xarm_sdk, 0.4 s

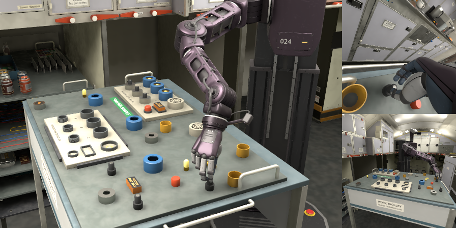R 642 -242 857, 0 0 -100, 96 -26 0, 15, tips 13 28 103, 20 55 105, 5 56 104, -8 34 55, -18 33 50. Base. Camera 1571 -205 1438, -90 -13 -41, -15 99 0
arm.set_servo_cartesian([642.0, -241.8, 856.8, -179.8, 0.0, 74.7])
arm.set_gripper_position(159)
arm.move_thumb(12.7, 28.0, 103.3)
arm.move_index(19.7, 55.2, 104.8)
arm.move_middle(5.1, 56.2, 104.2)
arm.move_ring(-8.2, 34.0, 54.9)
arm.move_little(-18.0, 32.7, 49.9)
base.move(0.0, 0.0, 0.0)

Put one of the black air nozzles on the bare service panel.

arm.set_servo_cartesian([641.9, -241.8, 844.8, -180.2, -0.2, 74.7])
arm.set_gripper_position(0)
arm.move_thumb(12.5, 31.7, 104.6)
arm.move_index(19.9, 48.7, 105.3)
arm.move_middle(5.0, 49.6, 105.1)
arm.move_ring(-8.2, 34.1, 55.4)
arm.move_little(-17.9, 32.6, 50.4)
